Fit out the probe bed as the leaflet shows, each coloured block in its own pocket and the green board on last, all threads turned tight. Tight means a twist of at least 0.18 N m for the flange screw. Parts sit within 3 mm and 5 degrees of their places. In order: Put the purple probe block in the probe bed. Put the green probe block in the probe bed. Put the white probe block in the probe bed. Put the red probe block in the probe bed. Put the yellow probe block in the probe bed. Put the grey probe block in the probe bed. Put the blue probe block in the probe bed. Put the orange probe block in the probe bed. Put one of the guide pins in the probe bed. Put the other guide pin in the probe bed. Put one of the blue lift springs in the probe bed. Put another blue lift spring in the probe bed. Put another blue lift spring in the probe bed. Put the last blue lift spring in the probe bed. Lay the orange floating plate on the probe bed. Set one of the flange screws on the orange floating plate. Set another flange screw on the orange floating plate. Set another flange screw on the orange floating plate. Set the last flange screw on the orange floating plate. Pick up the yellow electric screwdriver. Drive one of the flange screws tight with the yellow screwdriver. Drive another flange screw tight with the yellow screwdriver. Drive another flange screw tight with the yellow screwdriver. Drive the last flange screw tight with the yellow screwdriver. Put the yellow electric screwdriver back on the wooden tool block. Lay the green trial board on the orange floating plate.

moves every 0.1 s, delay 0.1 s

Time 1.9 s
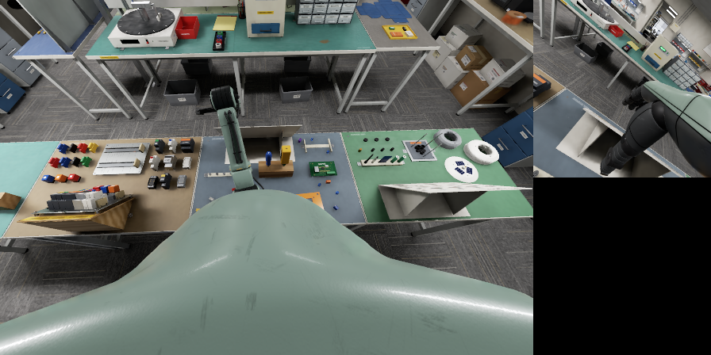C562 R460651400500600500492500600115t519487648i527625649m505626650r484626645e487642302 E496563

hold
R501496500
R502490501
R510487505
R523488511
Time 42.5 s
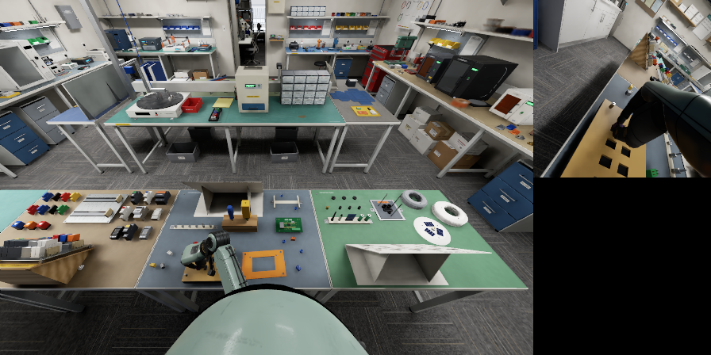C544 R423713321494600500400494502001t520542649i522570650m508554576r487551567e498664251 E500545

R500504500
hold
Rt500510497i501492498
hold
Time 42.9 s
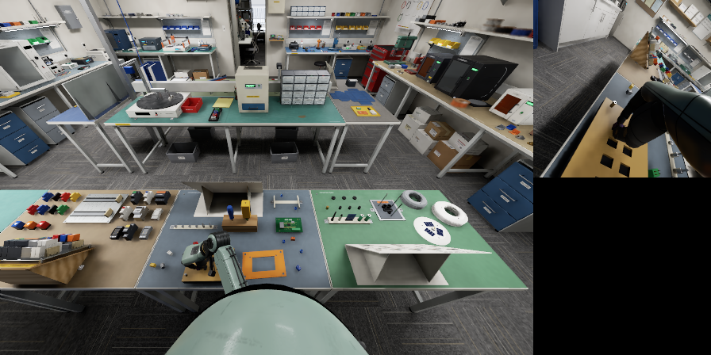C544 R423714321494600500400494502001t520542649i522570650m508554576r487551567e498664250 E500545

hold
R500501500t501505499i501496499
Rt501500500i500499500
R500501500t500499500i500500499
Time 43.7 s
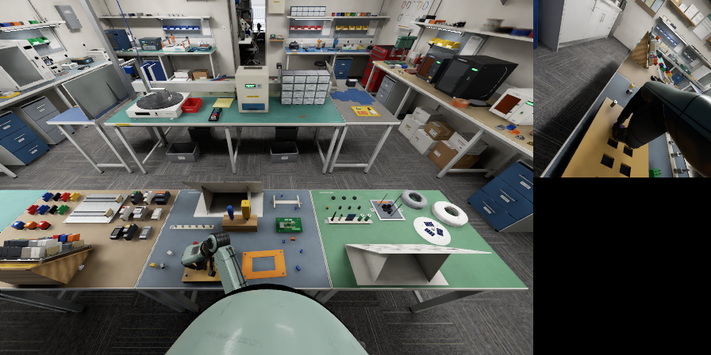C544 R423714321494600499400494502004t520540649i522572650m508554576r487551567e498664250 E500545

R500499500t500491500i499509500m500501504r500498506
R500493500t500490500i499510500m500498508
R501488502500499500500i499507500m500498509r500499506
R503488513502495499500r500499507
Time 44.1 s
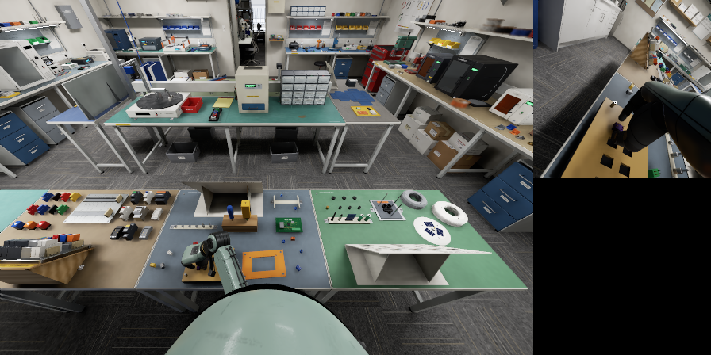C544 R423711321494600500400494502019t520530649i520583650m508553584r487549573e498664251 E500545

R505490527504491499500r500499506
R507494539504487499500m499500503
R509499545505484498500r500500502
R509501547507483499500m500500503
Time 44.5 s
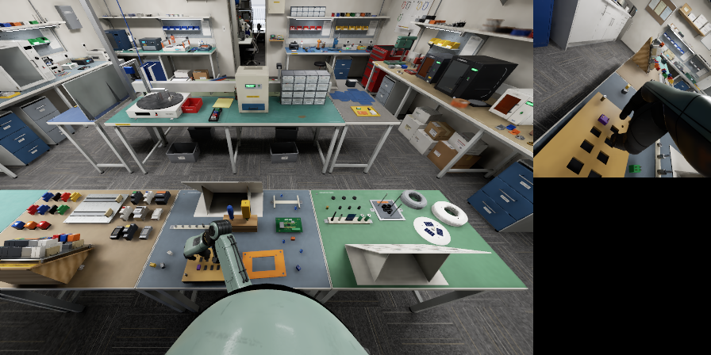C544 R426709337495600506402496482020t520529649i520584650m508552588r487548579e492661266 E500545

R509503545507484499500m500500502
R509507540506485499500
R508512533506487500500
R505514521504491500500
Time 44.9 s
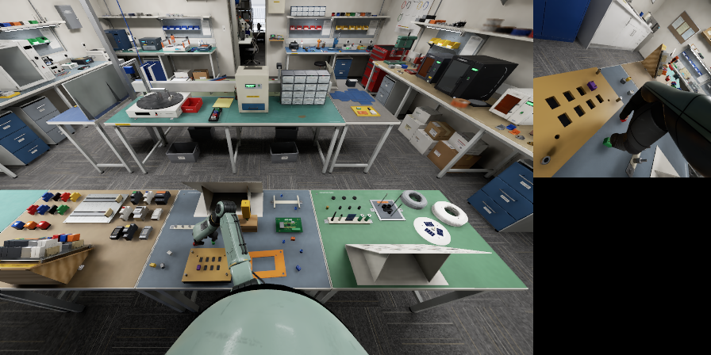C544 R429711354493599513408499462020t520529649i520584650m508552589r487548580e488655284 E500545

R502513510503495500500
R501509503502498500500
hold
R500501500
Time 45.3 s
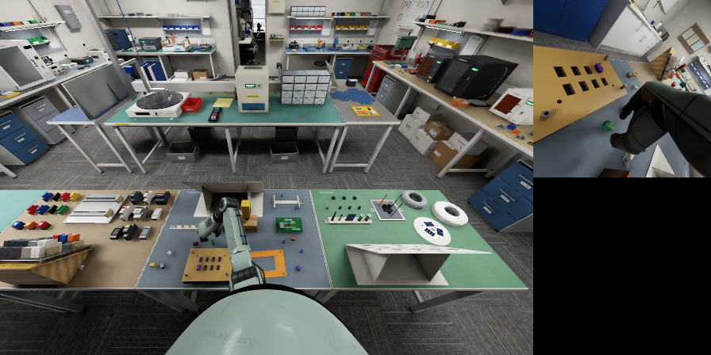C544 R430716358492598516411500455020t520529649i520584650m508552589r487548580e488653287 E500545

R500501500500500500500
hold
hold
hold
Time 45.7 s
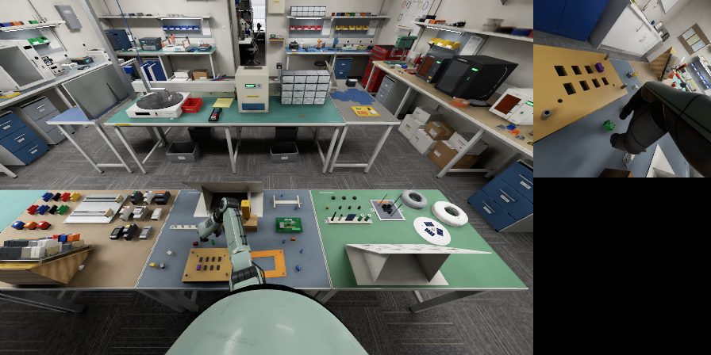C544 R430717358492598516411500455020t520529649i520584650m508552589r487548580e488653287 E500545

R500503497500501500500t500504500i500496500
R500507495500503500500t500507500i501493500
R500510494500503500500t500510500i501490500
R500511495500502500500t500511500i501489500
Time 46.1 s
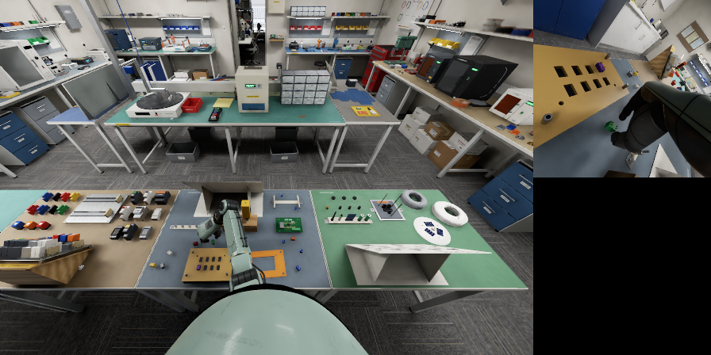C544 R430719356493598516409500458011t520535649i521578650m508552590r487548580e488654284 E500545

R500510498t500502499i500497499
R500508499t500506498i501493498m500500498r500500498
Rt499501500i500498500m500501500r499500500
Rt500499501r500500501
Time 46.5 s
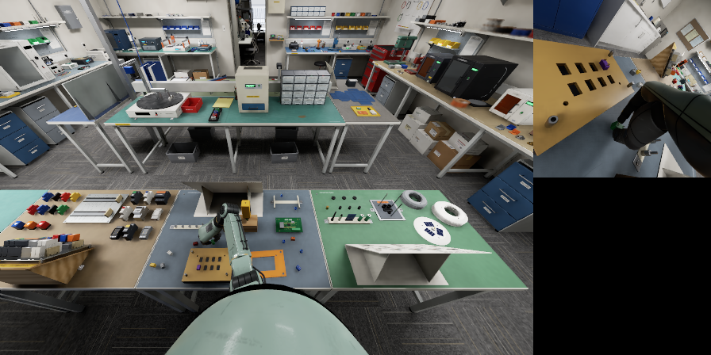C544 R430723356493598516409500459003t519540648i521571650m508553589r486548579e488655284 E500545

R500500500t501500500i500501500m500500501r500500501
Rt501505498i501497498m500499497r500500497
R500500501t501508497i501494497
R500499501m500500496r500500496
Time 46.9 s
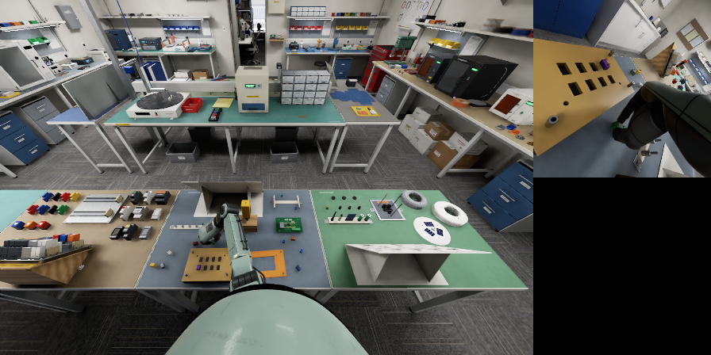C544 R430723356493598516409500458001t520541648i522571649m508552587r486548577e488655284 E500545

R500495500t500507498i501493498m500500496r500500497
R501491499500501500500m500500496r500500497
R501485497500504500500m500500496r500500497
R502479494500506500500m500500496r500501497
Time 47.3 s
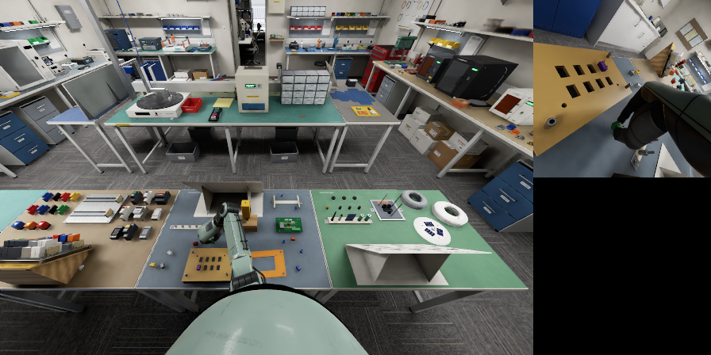C544 R431717355493598516407500462001t519542648i522570649m508553582r486549573e489655282 E500545

R506476486500508500500m500500496r500501497
R510476477500510501500
R514482466499512501500m500500497r500501497
R518489459499513500500
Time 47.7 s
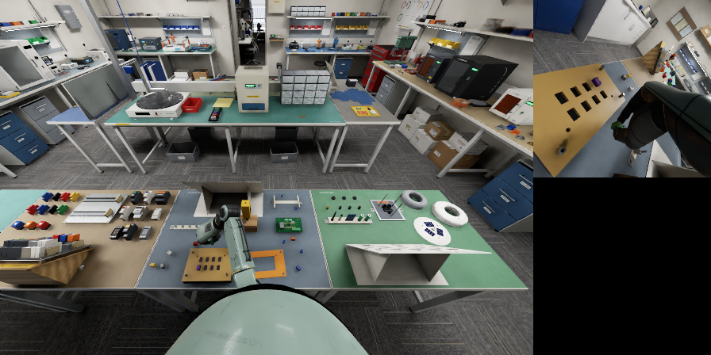C544 R436708343495598517402499478001t519542648i522570649m508553578r486550570e494661268 E500545

R519496456499514500500m500501498r500501498
R518500456500513501500m500501498r500501498
R516503461500511500500
R514506469499510500500
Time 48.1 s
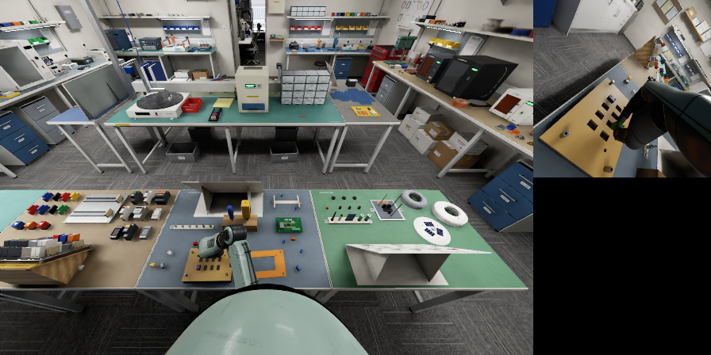C544 R443708327497598518400498495001t519542648i522570649m508554576r486551567e502665244 E500545

R509509480499506500500
R504509490500503500500
R501507497
R500504499
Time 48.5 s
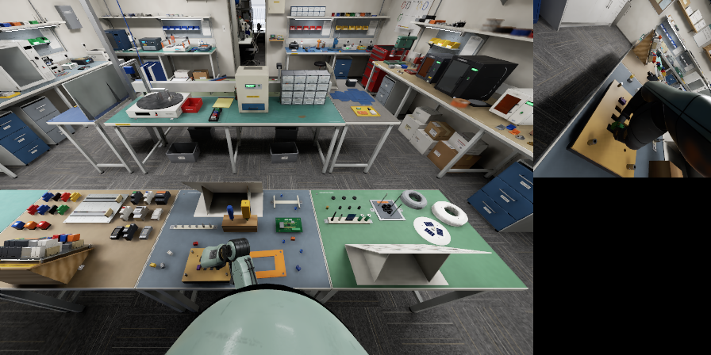C544 R445711322498598518400498501001t519542648i522570649m508554576r486551567e505665236 E500545

hold
hold
hold
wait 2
R501502500500500502500
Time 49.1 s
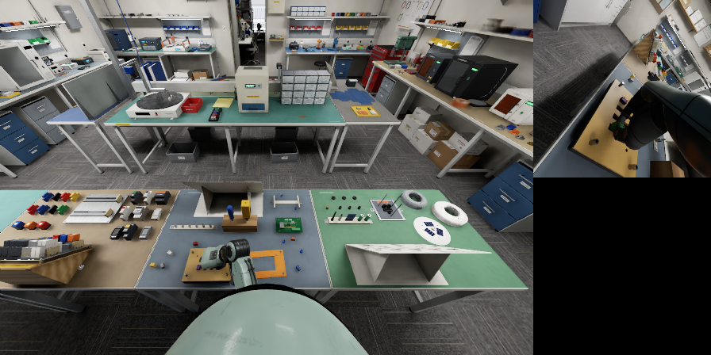C544 R445711321498598518400498501001t519542648i522570649m508554576r486551567e505665235 E500545

R502504500499500504500
R502505499t502507498r500501500
R500505499
R500505500
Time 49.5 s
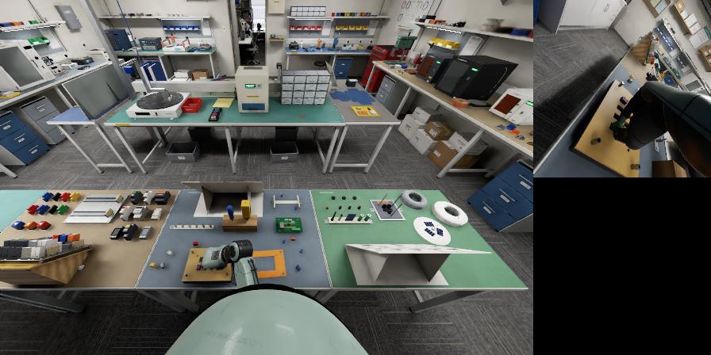C544 R446713321495598517400494501001t520542648i522570649m508554576r486552567e505665235 E500545

R500503500
R500502500
hold
hold
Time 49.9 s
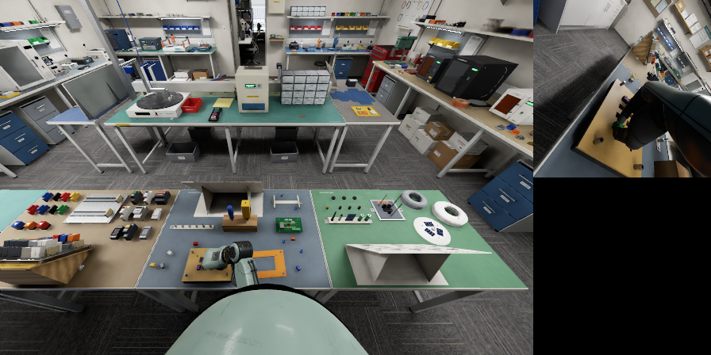C544 R446714321495598517400495501001t520542648i522570649m508554576r486552567e505665235 E500545

Rt501505499i501495499
R500501500t500502500i500498500
Rt500499500i500500499
Ri500500499
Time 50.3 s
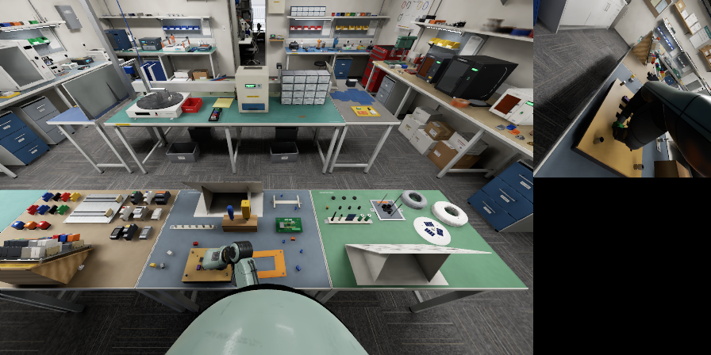C544 R446714321495598517400495501002t520542648i522571650m508554575r486552567e505665235 E500545

Rt500498500i500501500
Ri500501500
Rt500496500i499503500
R500500500t500490501i499508500m500499503r500498503
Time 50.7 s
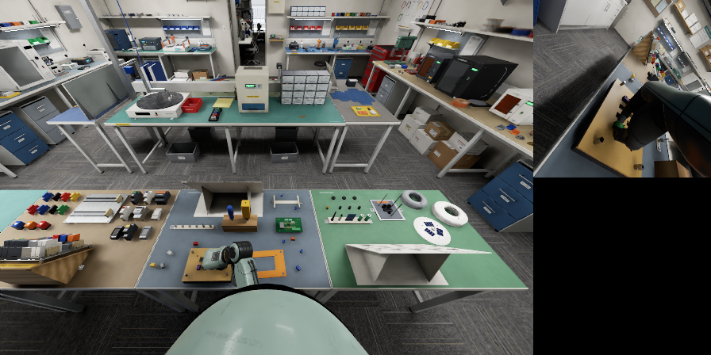C544 R446714321495598517400495501003t520541647i522573649m508554575r486552567e505665235 E500545

R500495500t500483501i498512500m500499505r500497507
R499488501t500480501i499511501m500499509r500497508
R492482504500503500500t500490501m500499509r500498508
R482479506499505500500t500498500m500500508r500499506
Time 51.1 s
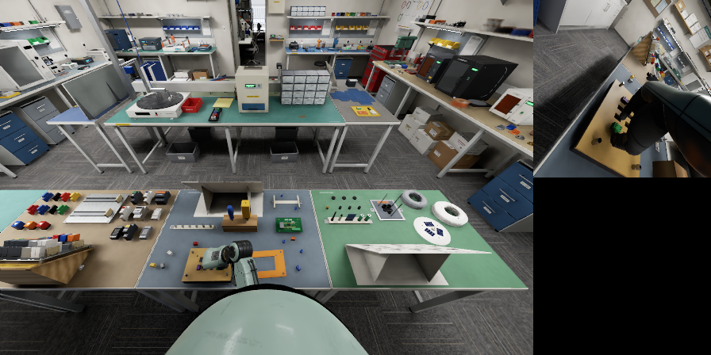C544 R445711322495598517400495502026t520523648i520585650m508552583r486549575e505665236 E500545

R468482511497507500500i500501500
R457487515496509499500
R451492517496510499500i499501500m500500501
R450496518497511500500
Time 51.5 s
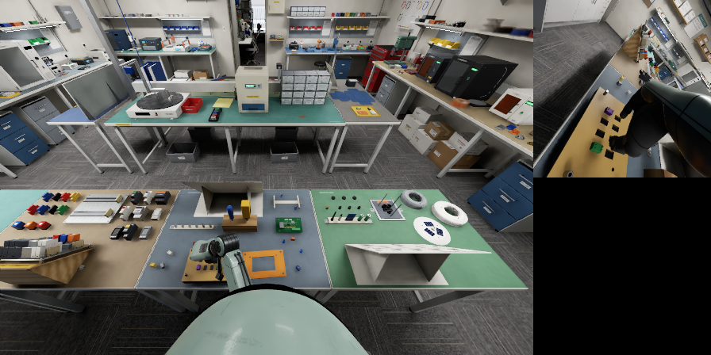C544 R427704327499599512401497517027t520524648i520587650m508552589r486548579e500665247 E500545

R450498518497511501500
R450499517497510501500
R450502517497510501500
R450505518497511501500
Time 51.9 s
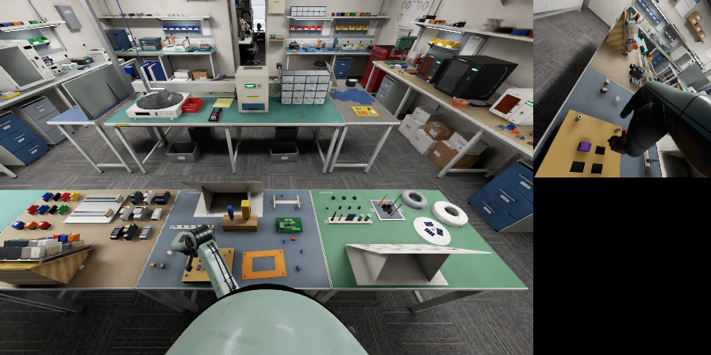C544 R407703334501600507405499531027t520524648i519588650m508552589r486548579e488662261 E500545

R452508518497511501500
R455513517497510502500
R463519513498509502500
R473522509499508501500
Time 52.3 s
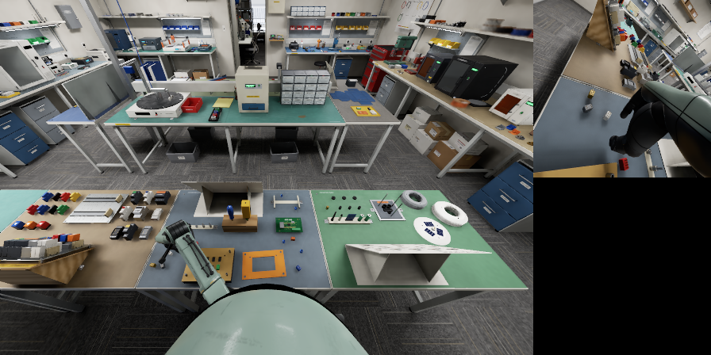C544 R385710341501600501412501547027t520524648i519588650m508552589r486548579e474656271 E500545

R486520506499505501500
R495516503500503502500
R500510501
R501505500
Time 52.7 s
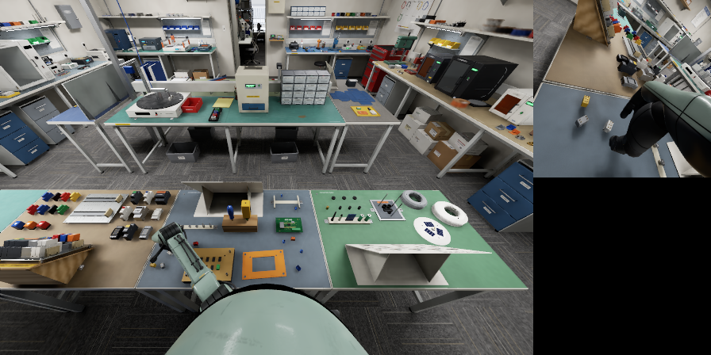C544 R381716343500600499414500552027t520524648i519588650m508552589r486548579e471655272 E500545

hold
hold
hold
hold
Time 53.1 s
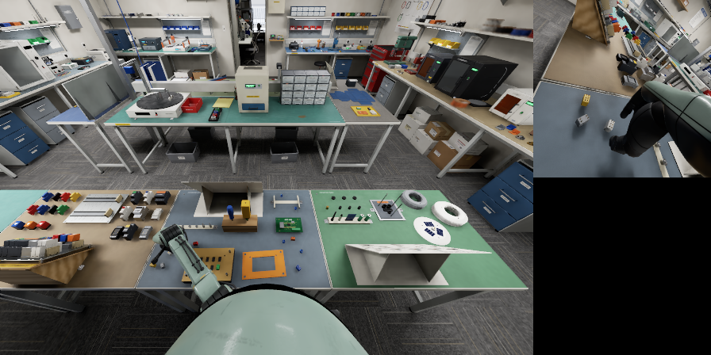C544 R381717343500600500414500552027t520524648i519588650m508552589r486548579e471655272 E500545

hold
R497503497500499499500t499503500i500496500
R494506495500497499500t500506500i501492500
R493509496500497500500t499509500i501489500
R495511497500498500500t500510500i501489500
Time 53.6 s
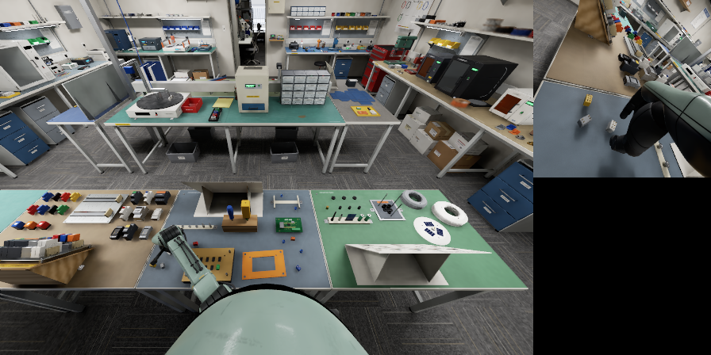C544 R379720342500600500413500549018t520529648i520581650m508552589r486548579e470654273 E500545

R498510498t500510500i501494500
R499507499t500499500
R500503499t500502499i501494498m500500499r500501499
Rt500505498i501490497m500500496r500500497
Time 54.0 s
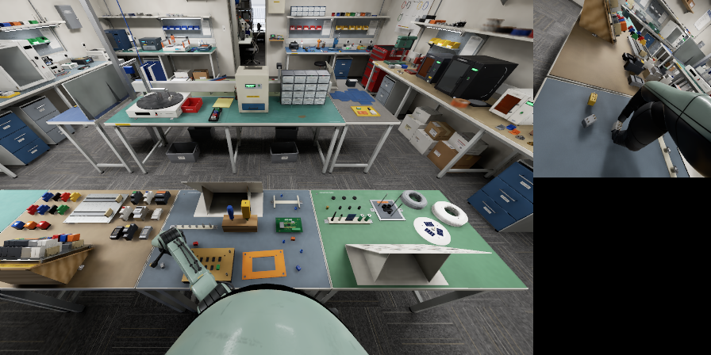C544 R378723341501600500412501548010t519535648i521575650m508552589r486548579e469654273 E500545

Rt501509498i501489497r500500496
R501500500t501509498m500500496
Ri501492498m500500496r500500497
Rm500500496r500500497
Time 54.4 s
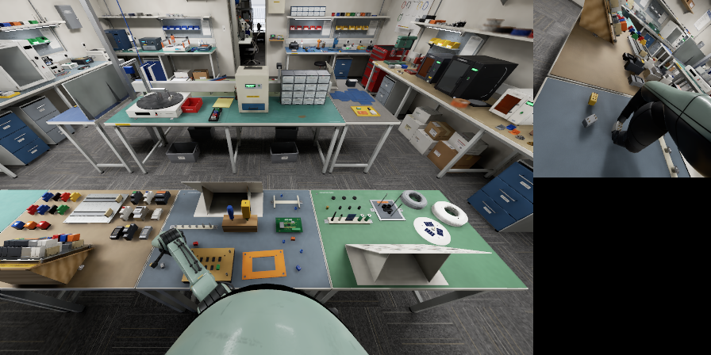C544 R378723341500600500412500548008t519535648i521572650m508552584r486548575e469654273 E500545

R500495500m500500496r500501497
R501489499500502500500m500500496r500501497
R504482498500506500500m500500496r500501497
R508476497500510500500
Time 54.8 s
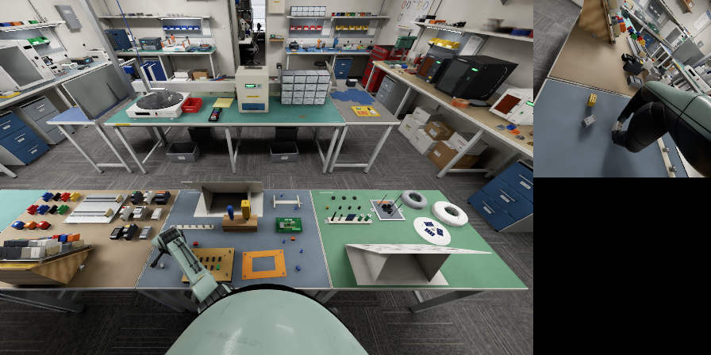C544 R379718340500600500415500552008t519535648i521572650m508552579r486549571e471655271 E500545

R516472495500514500500m500501498r500501497
R524472492500517500500
R531477490500518500500
R536484488500518499500m500501499r500502499
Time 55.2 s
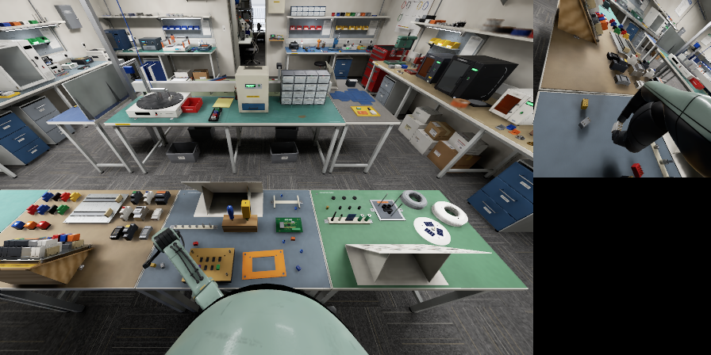C544 R387707338499600500427499569008t519535648i521572650m508553577r486550568e478659263 E500545

R539490487500517499500
R540494487500517499500
R540498486500518499500
R540500486500518499500
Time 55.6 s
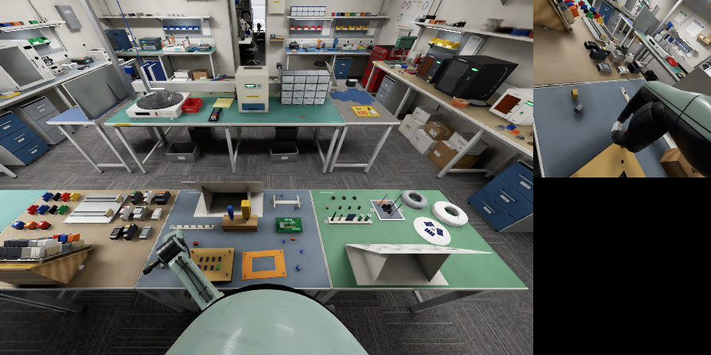C544 R406703332499600501452499587008t519535648i521572650m509554576r486552567e490663253 E500545

R541501486499518499500
R541502487499518499500
R540504487500518499500
R539506487500518499500
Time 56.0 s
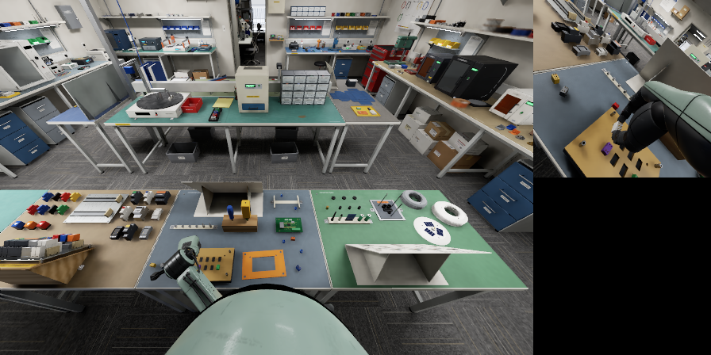C544 R422703327499600500474499597008t519535648i521572650m509554576r486552567e501665243 E500545

R536510488500517499500
R531513489500515499500
R520515493500511499500
R509514497500506499500
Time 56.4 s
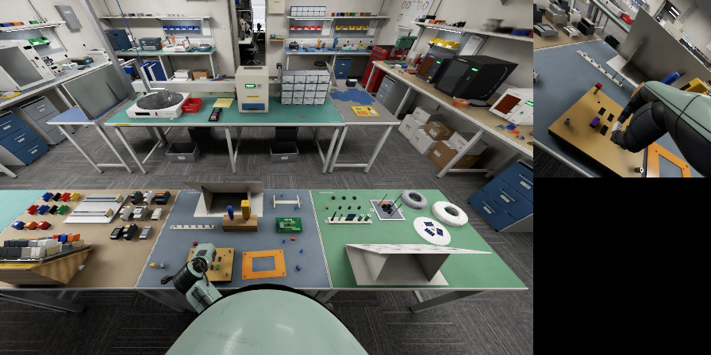C544 R437709322499600501500499600008t519535648i521572650m509554576r486552567e509665237 E500545

R503510499
R500505500
hold
hold
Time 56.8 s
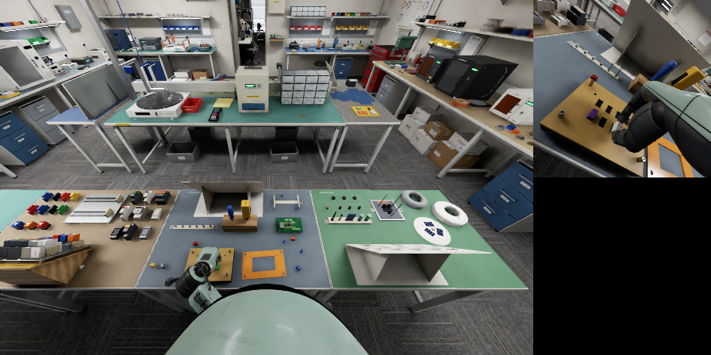C544 R438711321500600501501499600008t519535648i521572650m509554576r486552567e509665237 E500545

hold
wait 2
R500502501
R500503502501501500500
R500504501
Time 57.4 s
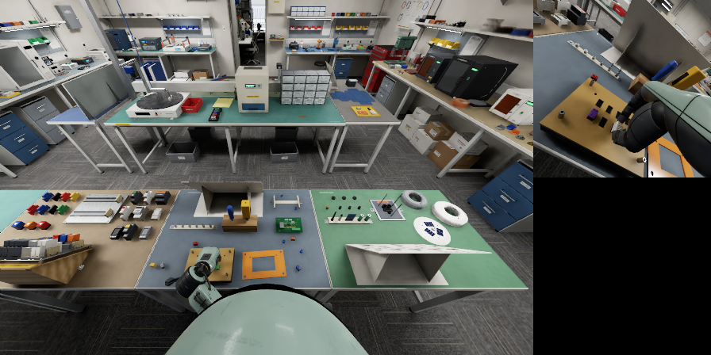C544 R438712322500600502502498600008t519535648i521572650m509554576r486552567e509665237 E500545

R500504500
R500504500
R500504500
hold
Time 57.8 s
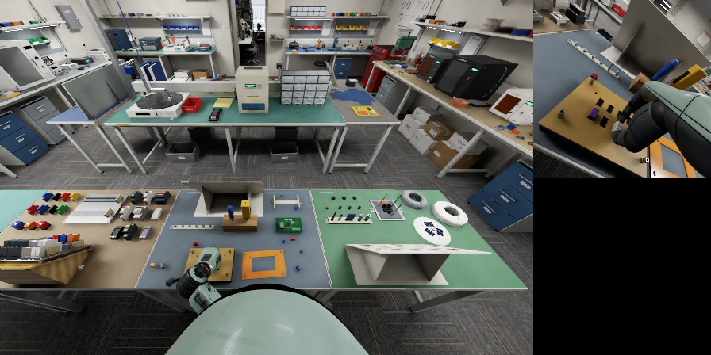C544 R438714322500600502502498600008t519535648i521572650m509554576r486552567e509665237 E500545

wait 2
Rt501504499i501496499
R500501500t500499500i500499500
Ri500501500
hold
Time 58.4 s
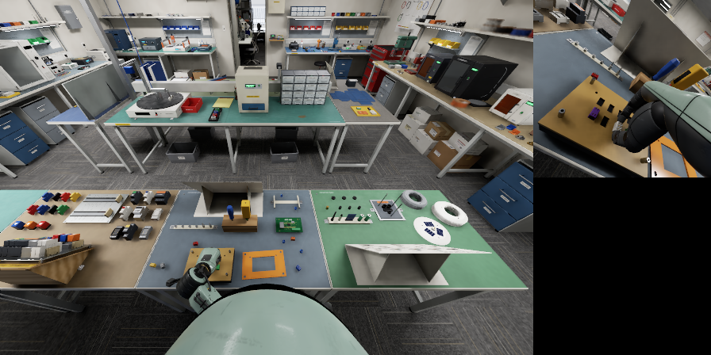C544 R438714322500600502502498600010t519534648i521573650m509554576r486552567e509665237 E500545

Rt500499500i500501500
Ri500501500
Rt500495500i499505500m500500501r500500501
R500499500t500491500i498511500m500501504r500498505
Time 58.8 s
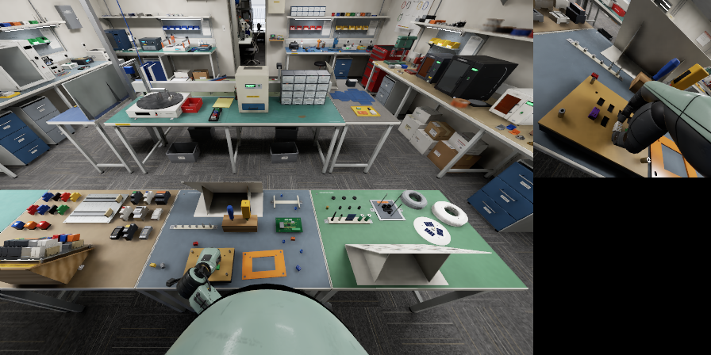C544 R438714322500600502502498600013t519532648i521575650m509554576r486552568e509665237 E500545

R500494500t500491500i498512500m500498508r500499506
R500489500500499500500i499509500m500496507r500499506
R498485502500494499500t501499501m499499507r500499506
R496483505500489499500m499500506r500498505
